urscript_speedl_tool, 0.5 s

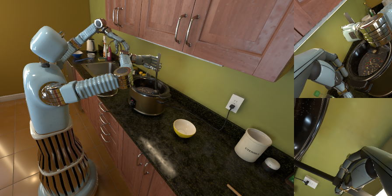R 107 302 906, 65 17 -74, 75 2 66, 16, tips 16 73 128, 24 105 128, 7 105 128, -11 105 122, -28 103 106. L -179 268 1086, 0 100 0, -99 0 12, 46, tips 16 -58 127, 25 -120 127, 6 -121 127, -11 -121 123, -27 -124 106. Camera 652, 7 52 85, 99 -13 0

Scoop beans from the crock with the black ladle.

speedl(in_tool([0.042, 0.001, -0.020, 0.00, -0.13, -0.01]), a=5) # right
rq_move(253) # right
set_thumb([0.000, 0.000, 0.000]) # right
set_index([0.000, 0.000, 0.000]) # right
set_middle([0.000, 0.000, 0.000]) # right
set_ring([0.000, 0.000, 0.000]) # right
set_little([0.000, 0.000, 0.000]) # right
speedl(in_tool([0.000, 0.000, 0.000, 0.00, 0.00, 0.00]), a=5) # left
rq_move(148) # left
set_thumb([0.000, 0.000, 0.000]) # left
set_index([0.000, 0.000, 0.000]) # left
set_middle([0.000, 0.000, 0.000]) # left
set_ring([0.000, 0.000, 0.000]) # left
set_little([0.000, 0.000, 0.000]) # left
